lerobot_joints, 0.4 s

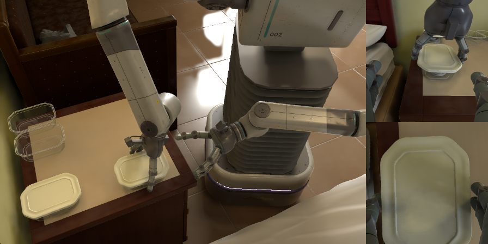R joints -26 130 -2 120 -118 41 45, 435 -462 591, 15 -31 -94, -90 -43 0, 126, tips 0 -73 146, 12 72 147, -12 72 146. L joints 65 5 -96 99 157 33 -19, 411 -321 635, 39 -89 -23, -91 -40 0, 126, tips 0 75 146, 12 -74 146, -12 -74 146. Torso joints 92. Camera 1012 -318 1424, -68 -2 -73, -4 100 1
{"right_j1.pos": -26.1, "right_j2.pos": 130.0, "right_j3.pos": -2.3, "right_j4.pos": 119.7, "right_j5.pos": -118.1, "right_j6.pos": 40.9, "right_j7.pos": 45.3, "right_grip.pos": 100, "right_thumb_x.pos": 0.0, "right_thumb_y.pos": -72.6, "right_thumb_z.pos": 145.7, "right_index_x.pos": 11.5, "right_index_y.pos": 71.6, "right_index_z.pos": 146.7, "right_middle_x.pos": -11.5, "right_middle_y.pos": 71.7, "right_middle_z.pos": 146.3, "left_j1.pos": 65.3, "left_j2.pos": 4.9, "left_j3.pos": -95.7, "left_j4.pos": 98.8, "left_j5.pos": 157.3, "left_j6.pos": 32.6, "left_j7.pos": -19.3, "left_grip.pos": 100, "left_thumb_x.pos": 0.0, "left_thumb_y.pos": 74.9, "left_thumb_z.pos": 145.7, "left_index_x.pos": 11.5, "left_index_y.pos": -74.1, "left_index_z.pos": 146.3, "left_middle_x.pos": -11.5, "left_middle_y.pos": -74.0, "left_middle_z.pos": 146.3, "t1.pos": 91.5}

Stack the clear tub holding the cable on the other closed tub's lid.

{"right_j1.pos": -26.1, "right_j2.pos": 130.0, "right_j3.pos": -2.2, "right_j4.pos": 119.7, "right_j5.pos": -118.1, "right_j6.pos": 40.9, "right_j7.pos": 45.3, "right_grip.pos": 88, "right_thumb_x.pos": 0.0, "right_thumb_y.pos": -66.2, "right_thumb_z.pos": 145.8, "right_index_x.pos": 11.5, "right_index_y.pos": 63.1, "right_index_z.pos": 146.8, "right_middle_x.pos": -11.5, "right_middle_y.pos": 60.8, "right_middle_z.pos": 146.4, "left_j1.pos": 65.3, "left_j2.pos": 4.9, "left_j3.pos": -95.7, "left_j4.pos": 98.8, "left_j5.pos": 157.3, "left_j6.pos": 32.6, "left_j7.pos": -19.3, "left_grip.pos": 100, "left_thumb_x.pos": 0.0, "left_thumb_y.pos": 74.7, "left_thumb_z.pos": 145.7, "left_index_x.pos": 11.5, "left_index_y.pos": -74.2, "left_index_z.pos": 146.2, "left_middle_x.pos": -11.5, "left_middle_y.pos": -73.3, "left_middle_z.pos": 146.5, "t1.pos": 91.6}
